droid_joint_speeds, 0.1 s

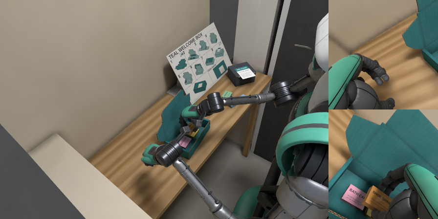R joints 30 11 -50 102 -3 -86 50, 481 12 102, 5 -1 -100, 100 0 5, 30, tips 15 21 124, 23 67 125, 6 66 125, -10 42 56, -22 41 51. L joints 9 24 0 117 31 -83 10, 475 241 146, -1 -14 -99, -100 10 0, 32, tips 15 -24 124, 23 -71 126, 6 -71 125, -10 -40 66, -22 -39 59. Torso joints 331. Base. Camera 108 590 910, 47 -54 -70, -82 -55 -13

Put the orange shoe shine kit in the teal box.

[0.03, -0.07, -0.04, -0.08, -0.02, 0.01, 0.03, 0.83, 0.000, 0.000, 0.000, 0.000, 0.000, 0.000, 0.000, 0.000, 0.000, 0.000, 0.000, 0.000, 0.000, 0.000, 0.000, 0.00, 0.00, 0.00, 0.01, 0.00, -0.01, 0.01, 0.66, 0.000, 0.000, 0.000, 0.000, 0.000, 0.000, 0.000, 0.000, 0.000, 0.000, 0.000, 0.000, 0.000, 0.000, 0.000, -0.001, 0.000, 0.000, 0.00]
